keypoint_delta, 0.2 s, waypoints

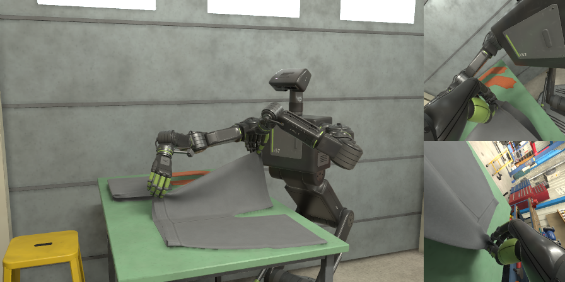R -197 422 1425, -32 94 -9, 24 -1 -97, 1, tips 19 43 122, 24 60 126, 4 58 124, -12 54 122, -27 55 109. L 190 297 1589, -7 98 19, 31 20 -93, 0, tips 13 -49 120, 18 -59 125, 4 -58 125, -13 -53 122, -28 -55 109. Base. Camera 1329, 0 16 99, 100 0 0

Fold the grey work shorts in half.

R502500496501500497499501506t501529484i496479491m501491496r500500500l500500500 L502500496500501501500501501t507477487i502520492m501508496r500499500l500500500 B517530500
